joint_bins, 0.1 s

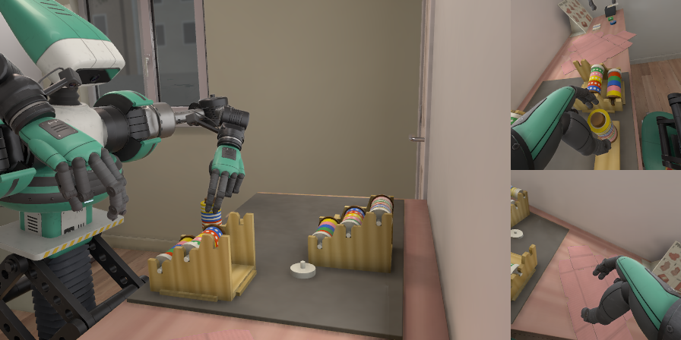R joints 104 95 -68 132 -90 77 -133, 410 -298 1090, 1 18 -98, 100 -7 0, 65, tips 15 7 124, 23 87 125, 6 87 125, -10 40 66, -22 39 59. L joints 107 72 -96 129 111 -54 1, 365 103 981, -26 -16 -95, -55 84 1, 70, tips 15 -4 124, 24 -90 125, 7 -89 125, -10 -40 62, -22 -40 56. Torso joints 227. Base. Camera 878 -763 1260, -41 89 -20, 91 41 -4

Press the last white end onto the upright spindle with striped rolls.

128 128 128 128 128 128 128 172 128 128 128 128 128 128 128 128 128 128 128 128 128 128 128 129 127 129 127 130 126 128 184 128 128 128 128 128 128 128 128 128 128 128 128 128 128 128 128 128 128 128
